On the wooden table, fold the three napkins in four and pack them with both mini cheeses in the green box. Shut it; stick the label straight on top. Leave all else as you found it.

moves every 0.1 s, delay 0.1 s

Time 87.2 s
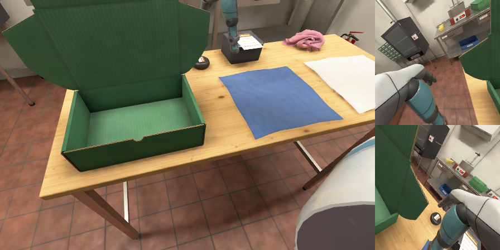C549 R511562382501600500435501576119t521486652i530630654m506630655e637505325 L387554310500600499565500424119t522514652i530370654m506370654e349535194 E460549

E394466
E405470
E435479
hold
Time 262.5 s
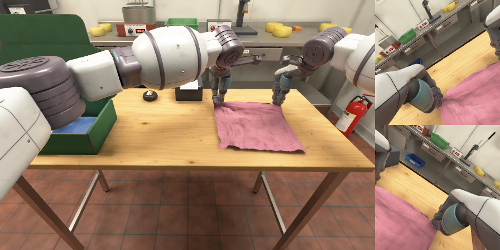C537 R587595411500600493500507600000t519553653i531561654m506562654e640538287 L527594411500600493500493400000t519453653i530439655m506439653e428543328 E500537

R501506509500500500500 L500506509500500500500
R500504507 L500505507
R500505505 L500504506
R500503503500500500500
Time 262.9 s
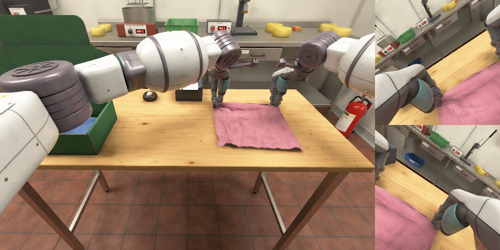C537 R587599416500600492500508600000t519553653i531561654m506562654e637539291 L528598416500600492500492400000t519453653i530439655m506439653e431545328 E500537

hold
R500499500 L500500500500500500500
hold
L500500500
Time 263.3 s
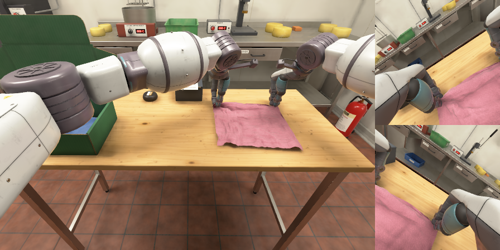C537 R587599416500600492500508600000t519553653i531561654m506562654e637539291 L527598416500600492500492400000t519453653i530439655m506439653e431545328 E500537

hold
Rt505527488i498484493m500495497 Lt505471488i499518492m500505497
Rt503504496i500503499m499510500 Lt503493496i500497499m500489500
Rt502477500i500525501m499525501 Lt503518500i501474502m500470503
Rt503472502i500531501m500532502 Lt503528500i502470501m500466502
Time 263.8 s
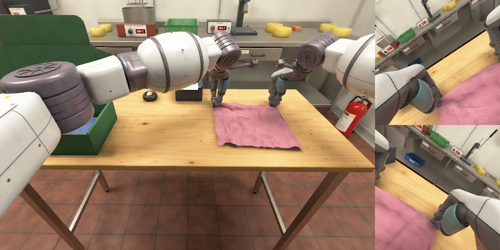C537 R587599416500600492500508600000t519554651i532564655m506566653e637539291 L527598416500600492500492400000t518452652i528436655m505434653e431545328 E500537

Rt501469502i499528500m500522501 Lt502530501i501473500m500475500
Ri498516499m500512500 Lt500516500i500485498m500490499
Lt500505500
hold
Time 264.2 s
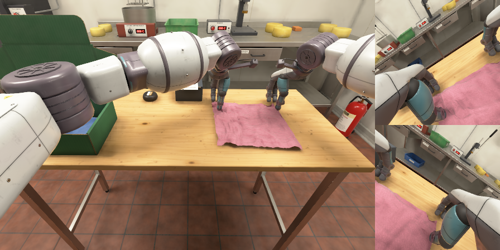C537 R587599416500600492500508600052t521522653i530595655m506594655e637539291 L527598416500600492500492400056t521481653i530405654m506404654e431545328 E500537

Lt500499500
hold
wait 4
R500498501 L500498500
R500494502 L500494501
